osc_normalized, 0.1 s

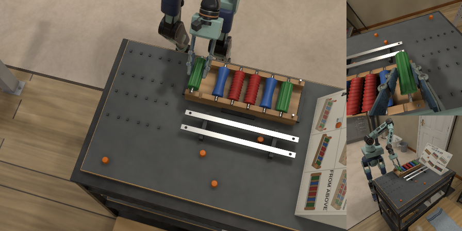R 491 184 137, 69 8 -72, 11 -99 1, 39. Camera 1131 452 1485, -32 -19 -93, -39 92 -6

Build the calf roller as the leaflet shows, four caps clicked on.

[-0.040, 0.042, -0.057, 0.000, 0.000, 0.000, 0.74]
